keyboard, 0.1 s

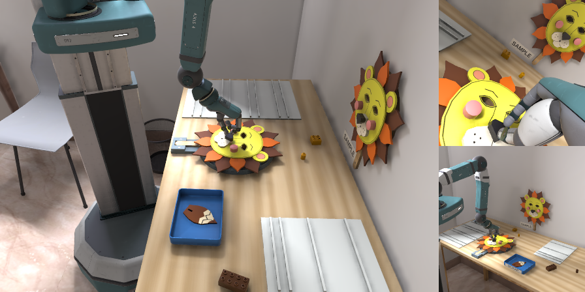R 35 621 855, 3 100 4, 98 -2 -21, 0, tips 15 37 124, 16 56 124, 6 44 74. Base. Camera 695, 0 62 78, 100 0 0

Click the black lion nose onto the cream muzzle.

> f1 k1 q1
